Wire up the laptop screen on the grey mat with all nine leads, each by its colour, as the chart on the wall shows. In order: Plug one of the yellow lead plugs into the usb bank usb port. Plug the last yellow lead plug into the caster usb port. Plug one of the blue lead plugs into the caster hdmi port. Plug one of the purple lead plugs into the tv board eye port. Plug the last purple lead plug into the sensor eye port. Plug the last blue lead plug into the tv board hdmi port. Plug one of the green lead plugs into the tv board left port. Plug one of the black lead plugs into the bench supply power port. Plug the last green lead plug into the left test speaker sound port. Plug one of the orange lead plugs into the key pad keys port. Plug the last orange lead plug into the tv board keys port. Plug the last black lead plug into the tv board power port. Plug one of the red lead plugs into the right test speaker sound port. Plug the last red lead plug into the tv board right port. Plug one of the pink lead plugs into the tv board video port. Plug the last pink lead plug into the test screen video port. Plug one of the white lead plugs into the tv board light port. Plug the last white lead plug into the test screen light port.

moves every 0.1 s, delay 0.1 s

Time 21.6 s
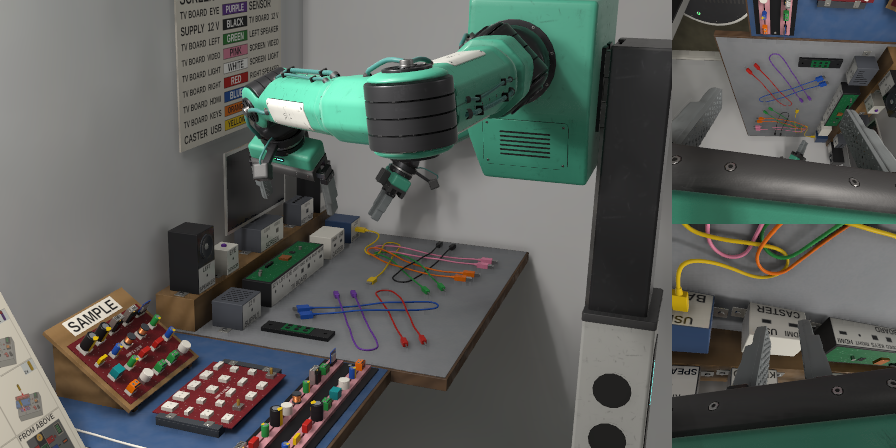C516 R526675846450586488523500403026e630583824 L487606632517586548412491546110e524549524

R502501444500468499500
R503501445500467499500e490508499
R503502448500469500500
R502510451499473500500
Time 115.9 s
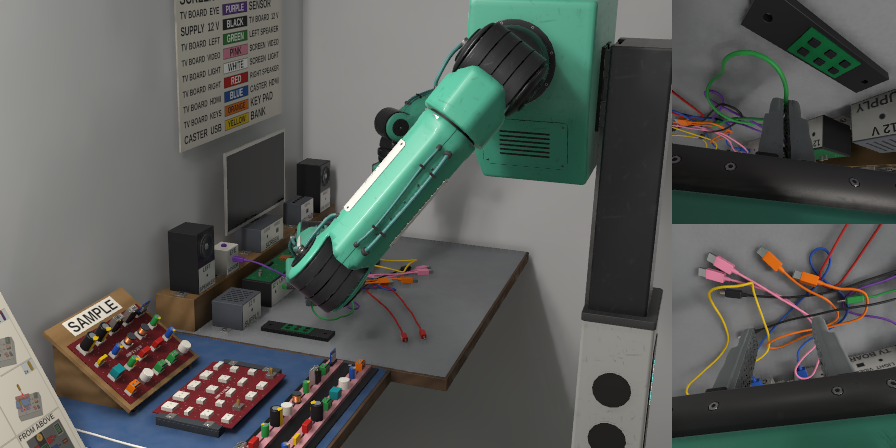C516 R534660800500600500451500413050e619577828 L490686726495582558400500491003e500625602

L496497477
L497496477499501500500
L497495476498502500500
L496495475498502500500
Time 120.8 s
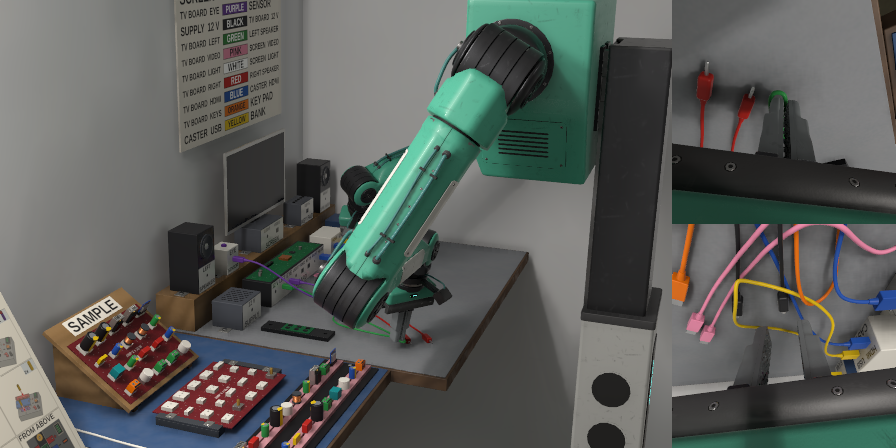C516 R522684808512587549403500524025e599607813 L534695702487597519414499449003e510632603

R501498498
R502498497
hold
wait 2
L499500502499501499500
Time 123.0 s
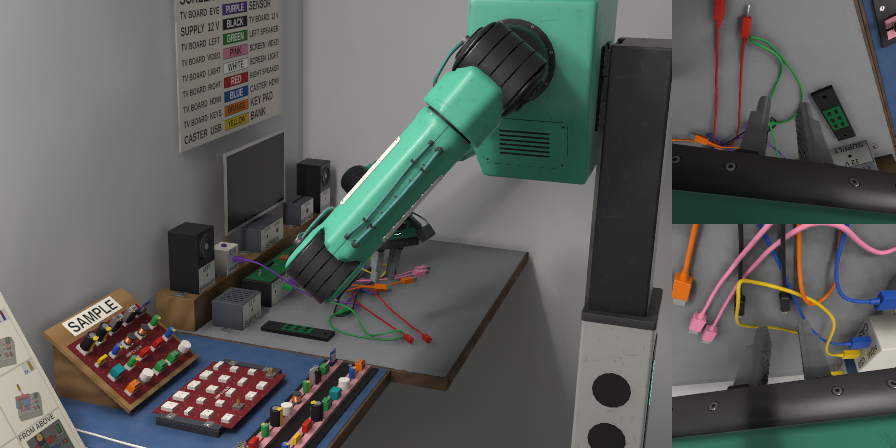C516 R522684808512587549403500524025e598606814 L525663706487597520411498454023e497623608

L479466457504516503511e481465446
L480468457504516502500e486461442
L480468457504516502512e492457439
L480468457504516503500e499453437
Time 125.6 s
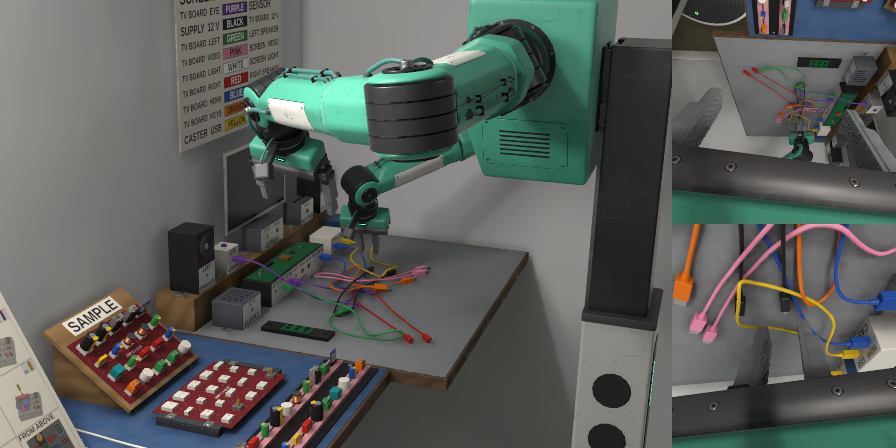C516 R522683808512587549403500524025e598606814 L487606632516586548412490546110e524549524

R507502500495504501497
R515506500489509503500
R523510500483514506495 L502499500
R527512501480518508491
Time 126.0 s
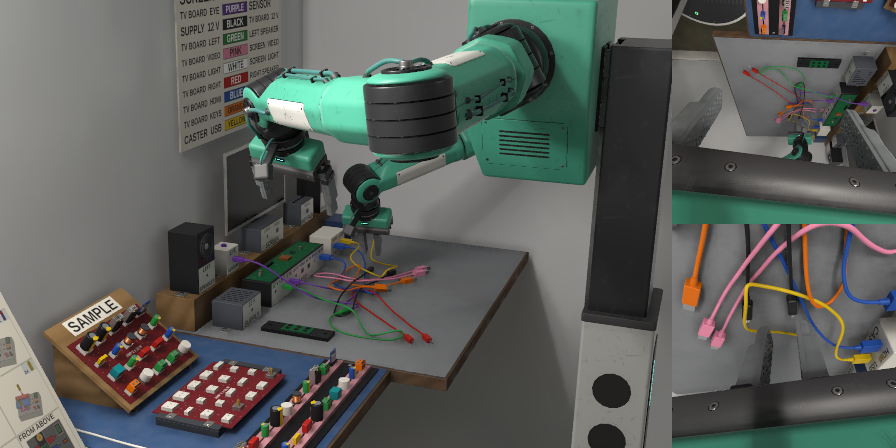C516 R525685807513590541405500530022e602606814 L487606632516586549412490546110e524549524

R524514501482516508500
R517514501487512507500
R510515502493507504500
R504514502
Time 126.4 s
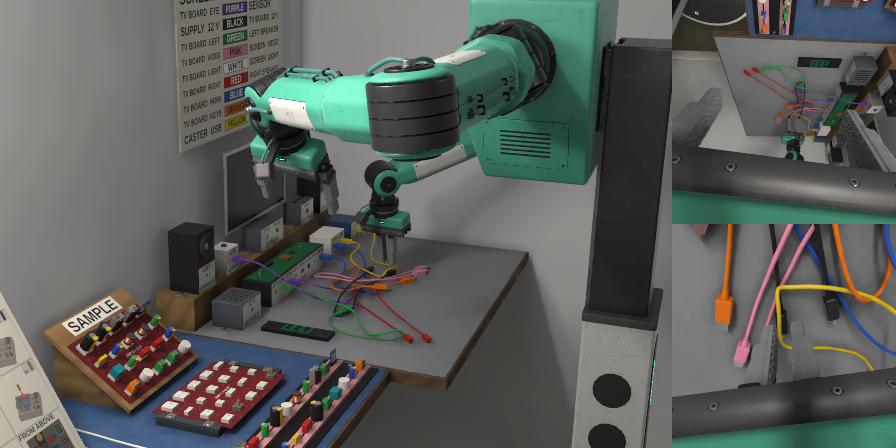C516 R535691808508599514414500551013e615602817 L488606632516586548412490546110e524549524

R501509500
hold
R501499500
hold
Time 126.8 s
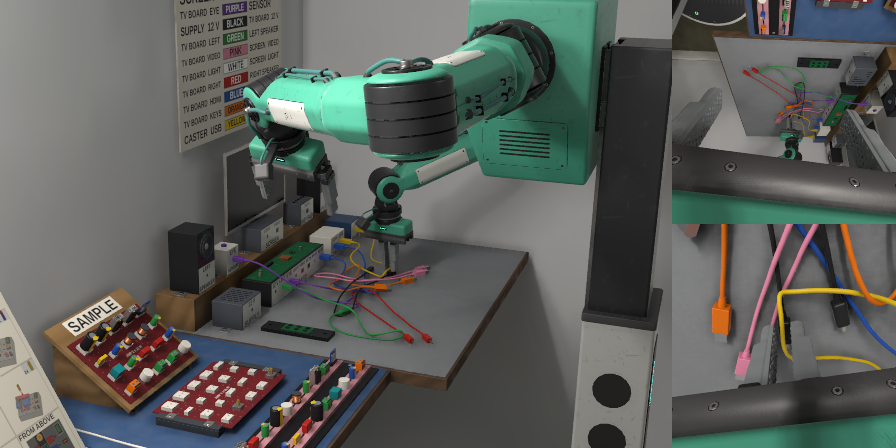C516 R535695808507599512415500553013e616603816 L487606632516586548412490546110e524549524

hold
hold
hold
R500500501
hold
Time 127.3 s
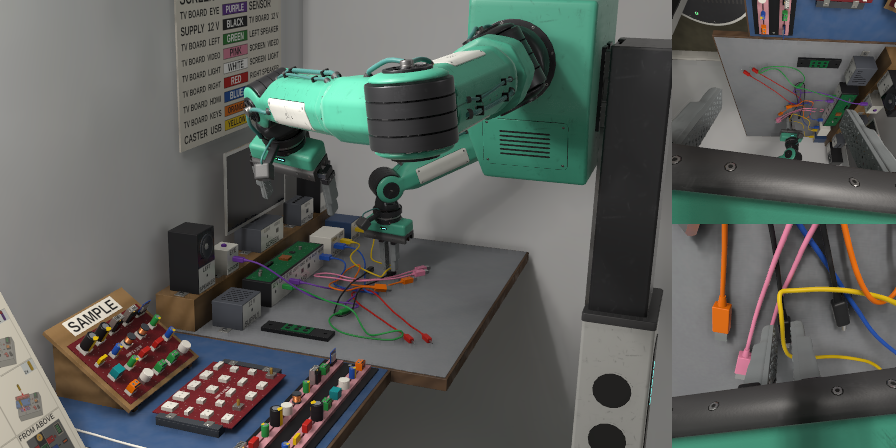C516 R535695808507599512415500552013e616603816 L488606632516586548412490546110e524549524

hold
hold
R501500500
R501500500500500500486
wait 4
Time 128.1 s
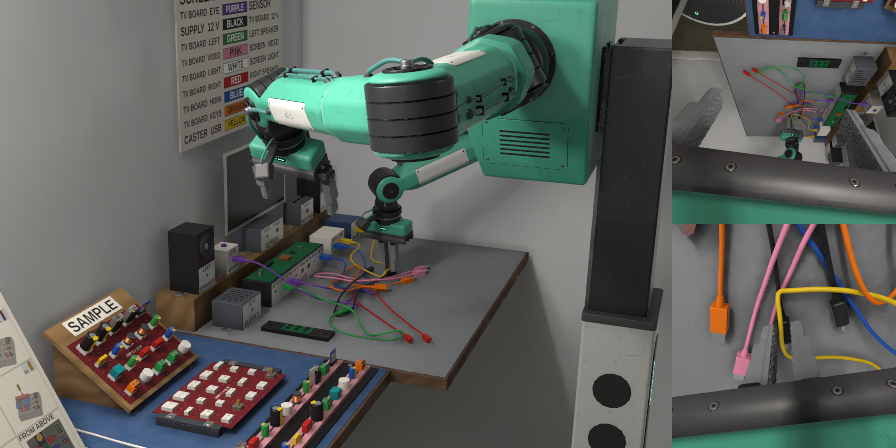C516 R535696809508599512415500552005e616603816 L488606632516586548412490546110e524549524

hold
R501498500
R501492500
R501485500
R503480502
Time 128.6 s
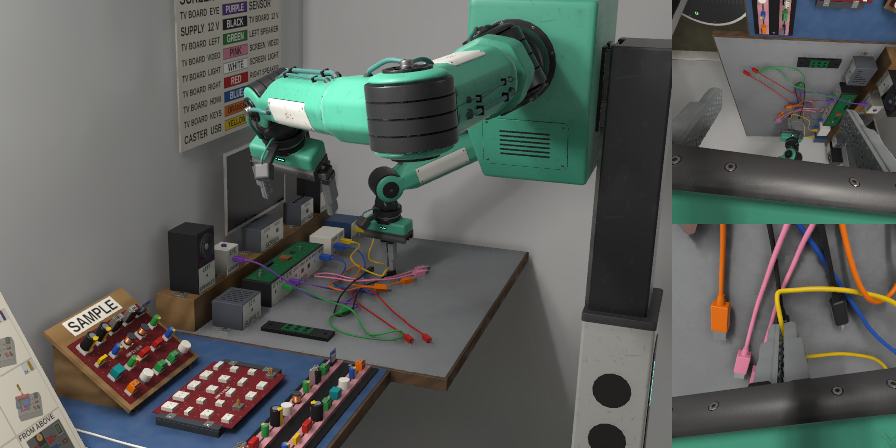C516 R535694809508599512415500552002e616603816 L488606632516586548412490546110e524549524

R505477505
R505479506e505485509
R505483505
R503491502499500500500
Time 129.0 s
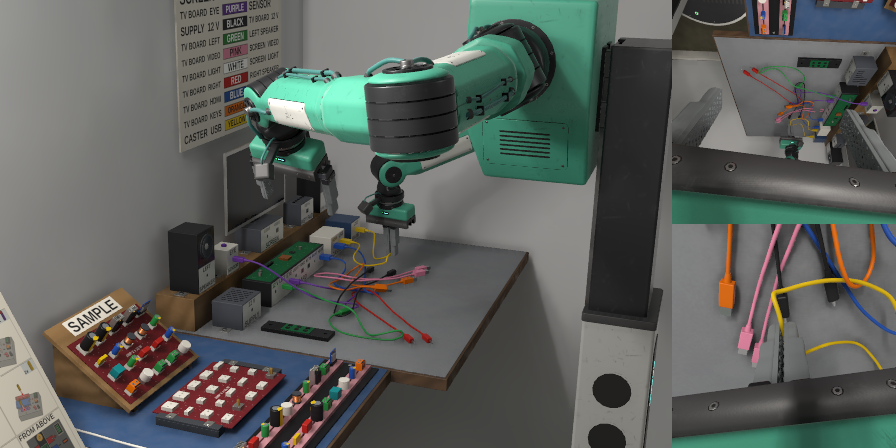C516 R537685810507599512415500552002e619597820 L488606632516586548412490546110e524549524

R501496501
hold
hold
R507500509500503500500
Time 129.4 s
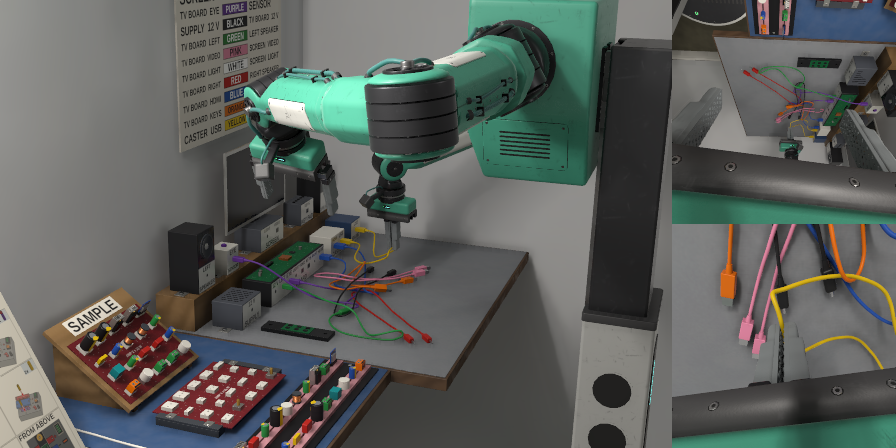C516 R537683811507599511415500552002e619595821 L488606632516586548412490546110e524549524

R513501519500507500500
R518502528500510500500
R521503533501512500500
R522503536501513500500
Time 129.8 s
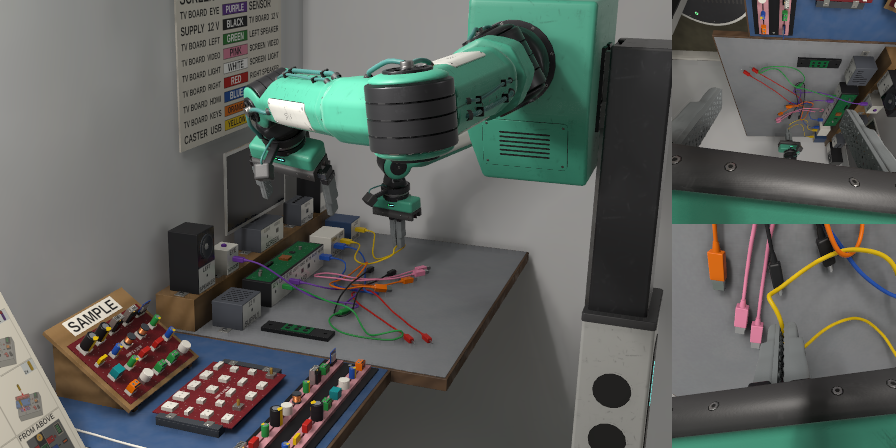C516 R542684818509599511420501560002e623593822 L488606632516586548412490546110e524549524

R521505534500512500500
R519509532500511500500
R518515527501509500500
R515519523501507500500
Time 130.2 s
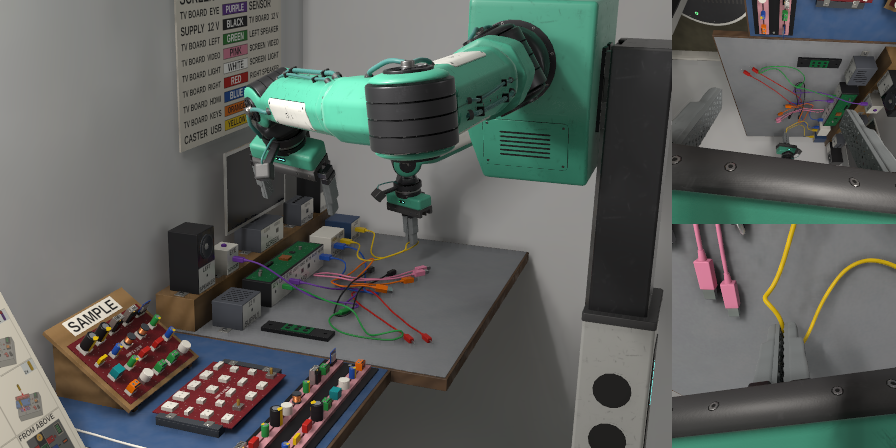C516 R551687833511599509432501574002e627589823 L488606632516586548412490546110e524549524

R512521518500506500500
R509520515500505501500
R508516512501503501500
R505509507
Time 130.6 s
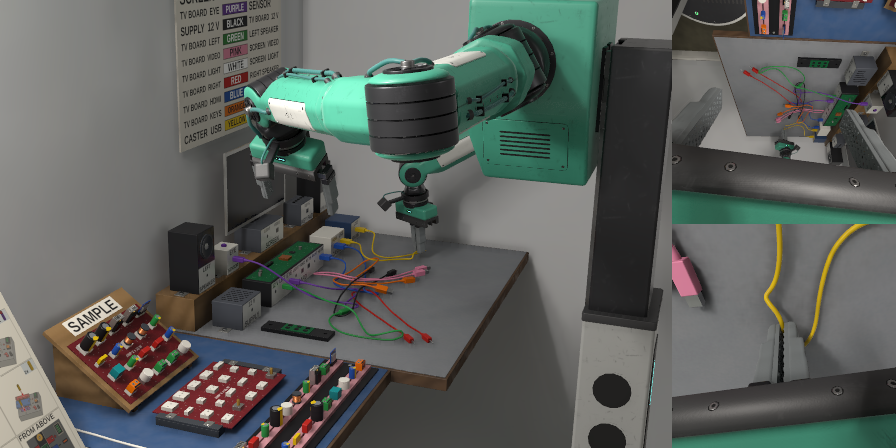C516 R556696842511599508440501580002e627592821 L488606632516586548412490546110e524549524

hold
R501499499
hold
hold
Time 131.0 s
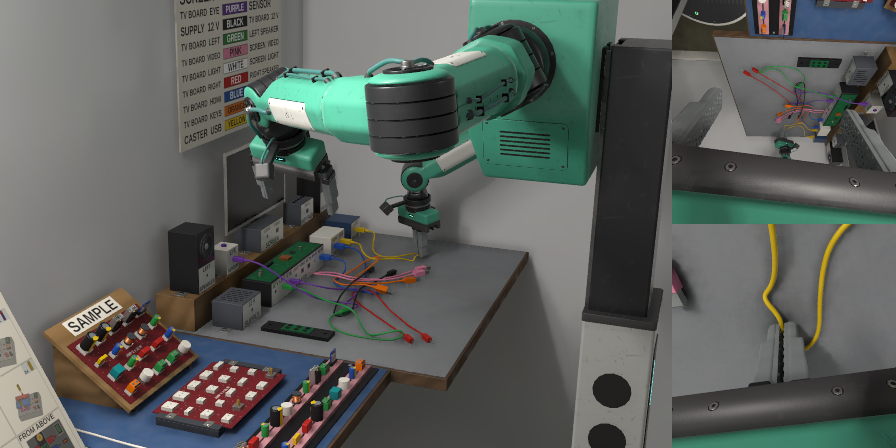C516 R557699844511599509441500580002e627593821 L488606632516586548412490546110e524549524

hold
R501500500500500500510
R501498500500500500509
R501489499e500491504
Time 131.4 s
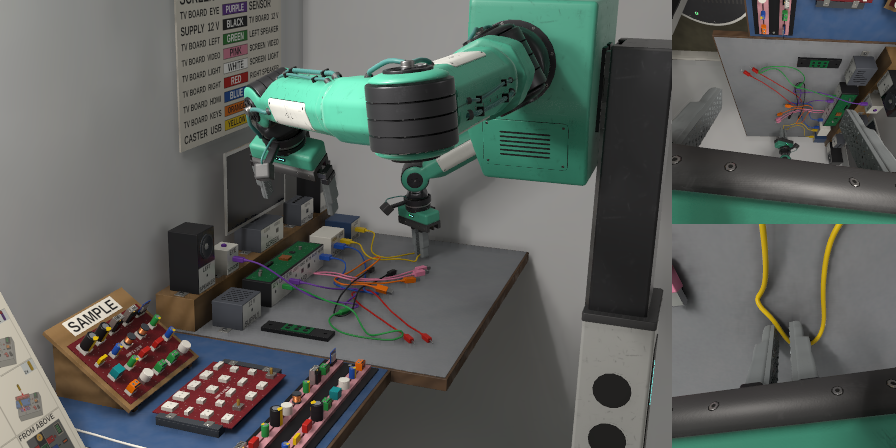C516 R558699844511599509440500580012e627593821 L488606632516586548412490546110e524549524

R501478499
R499467498501499500500
R495464494501497498504
R484474483503490496500
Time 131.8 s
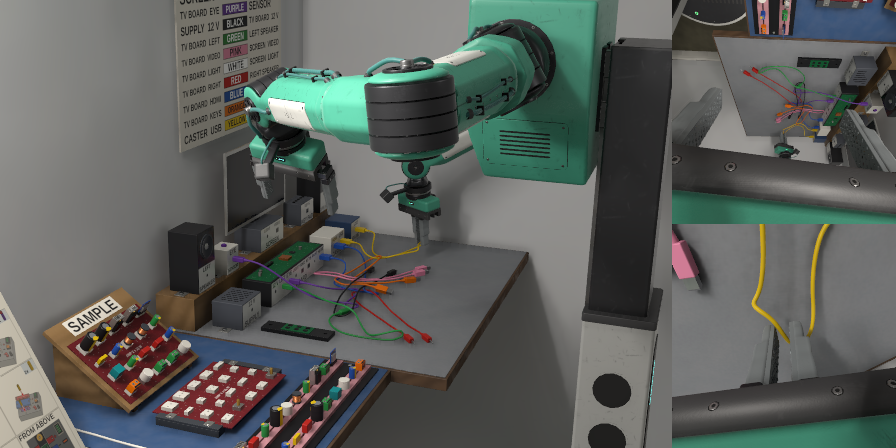C516 R557688843512599510440499580013e629586823 L488606633516586548412490546110e524549524

R473489471506483493504
R467498465508480492500
R465501464509479492504
R465502464510479493500
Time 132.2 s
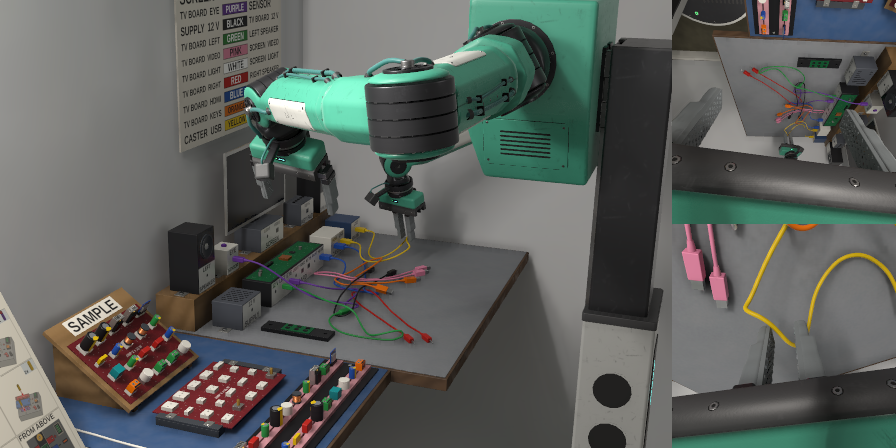C516 R545684831517596523422500562023e622591822 L487606632516586548412490546110e524549524

R464502465510479494503e463525488
R465502466510479495500e463521487
R468502469510481497500e466519486
R477505477507486498500
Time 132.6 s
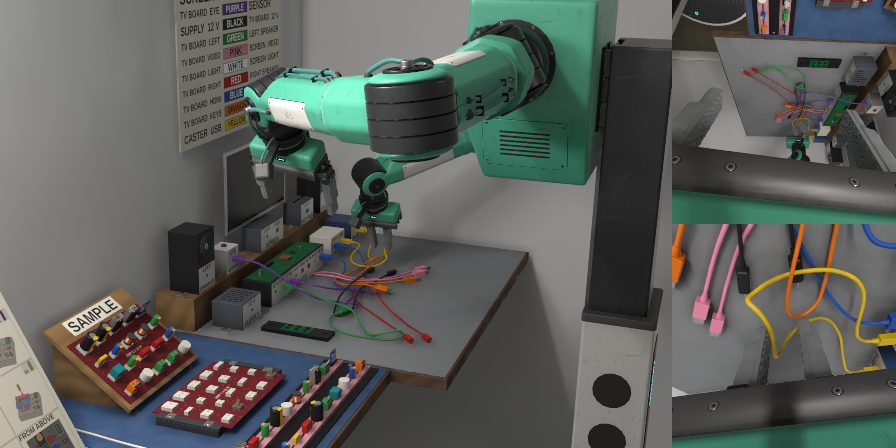C516 R529685816515589542406500534026e607602817 L488606632516586548412490546110e524549524

R486507486504491499500
R495505494
hold
R501500500500500500500
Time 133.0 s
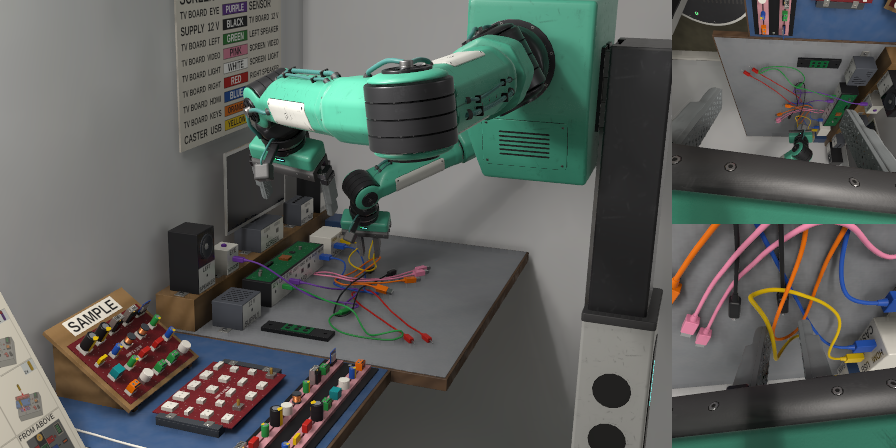C516 R523687811512587549403500524026e600607813 L487606632516586548412490546110e524549524

hold
hold
R501499500500500500474
R501499500
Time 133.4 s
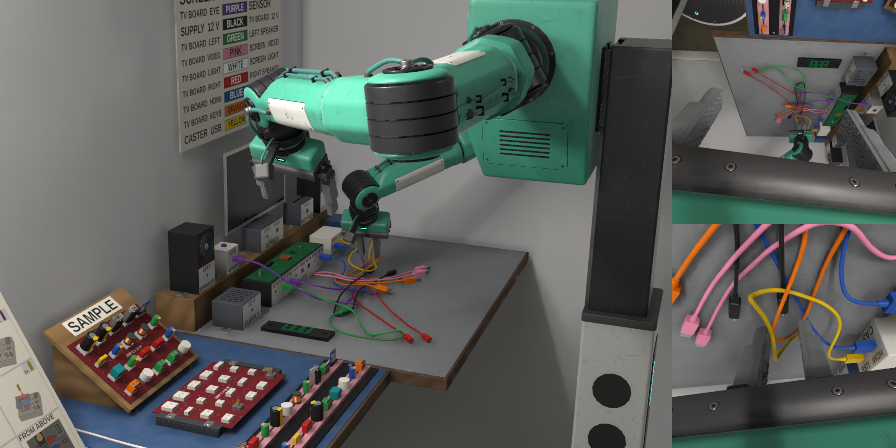C516 R523687811512586549403500524026e599607813 L488606632516586548412490546110e524549524

hold
hold
R501497504
R503492513499501501500
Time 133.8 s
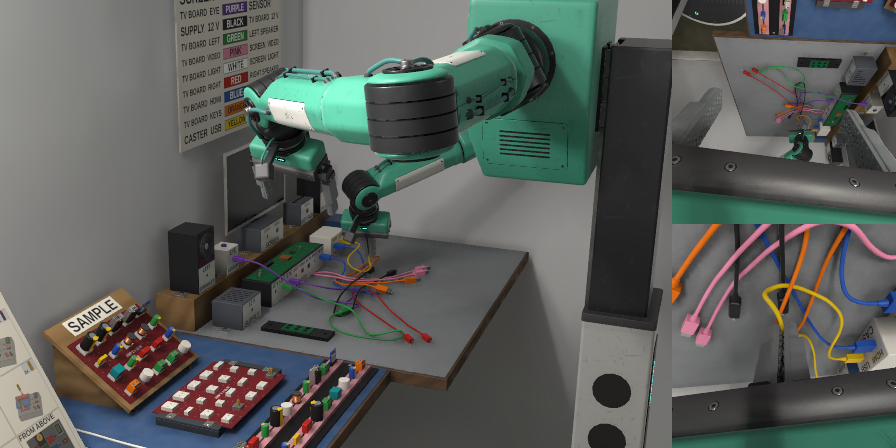C516 R523687811512586549403500524002e599607813 L488606632516586548412490546110e524549524

R505486523
R507482531498502500500
R508480536498503500500
R508479538498503501500
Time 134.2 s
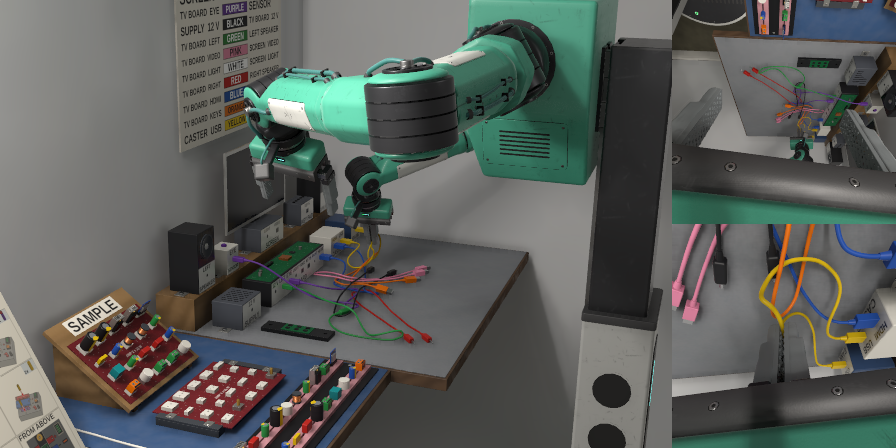C516 R525681822513588547403500526002e603602817 L488606632516586548412490546110e524549524

R509480537e511479512
R509480538499502501500e511478512
R510480538498502500500
R510480538498502500500
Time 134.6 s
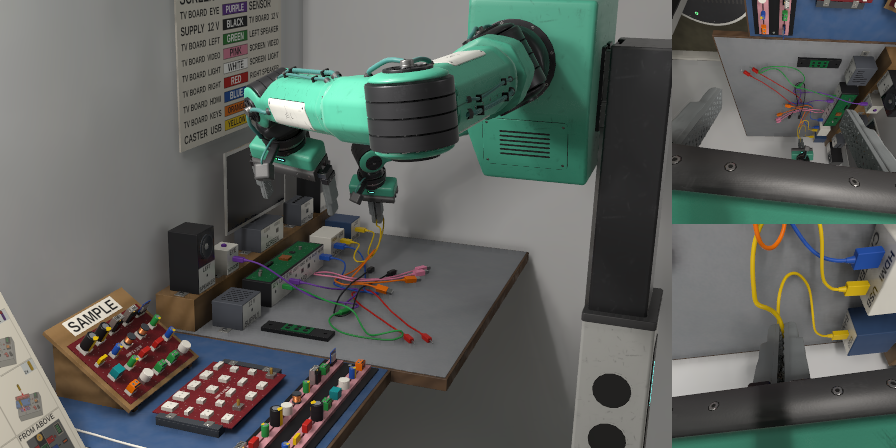C516 R529672839513589544404500529002e609593822 L488606632516586548412490546110e524549524

R510480538498502501500
R509481537499502501500
R508482535499502501500
R508485529499502500500
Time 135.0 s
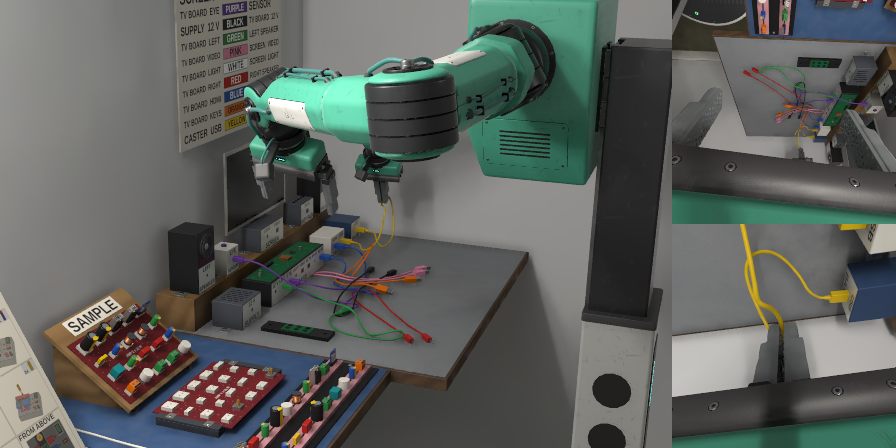C516 R533664855514590541405500532002e614586825 L488606632516586548412490546110e524549524

R505489520
R503493510
hold
hold
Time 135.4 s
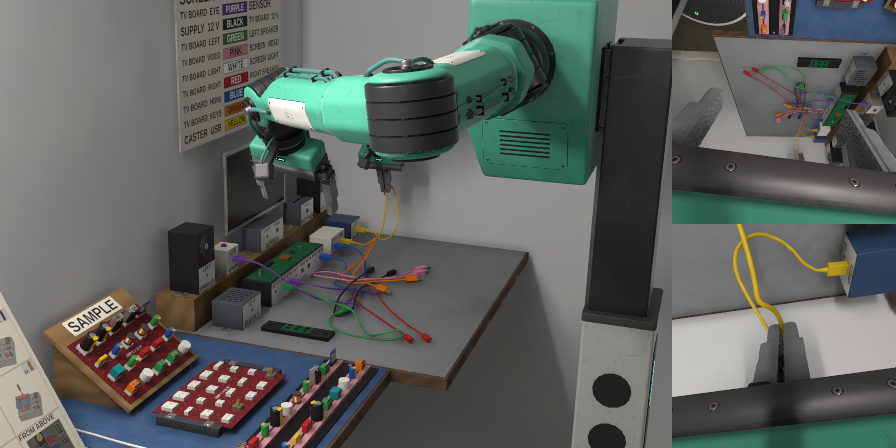C516 R535660863514590540406500533002e615583826 L488606633516586548412490546110e524549524

hold
hold
R501500499500501501528
hold
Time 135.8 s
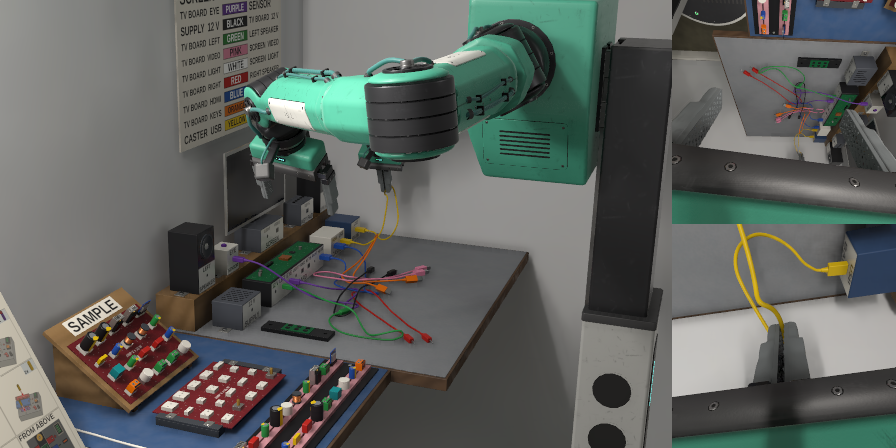C516 R535660862514590540406500533002e615583826 L488606632516586548412490546110e524549524

R501499499500500500500
hold
hold
R500492497
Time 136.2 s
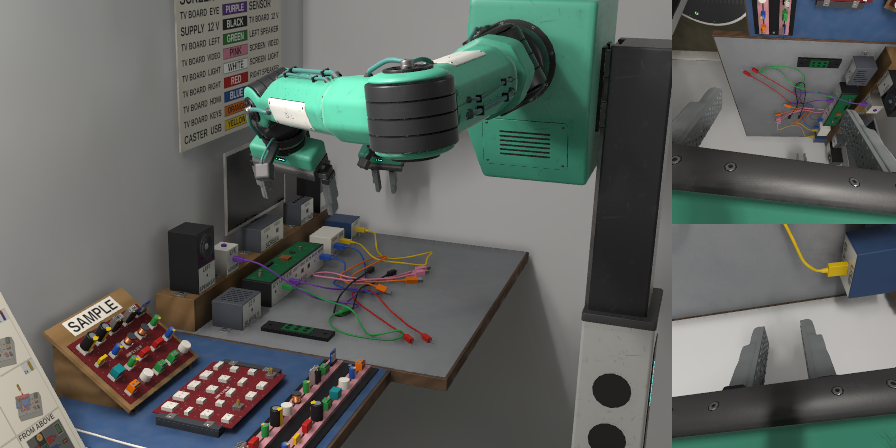C516 R535660862514590540406500534030e616583826 L488606632516586548412490546110e524549524

R498483493
R497478490
R498479490
R499486494
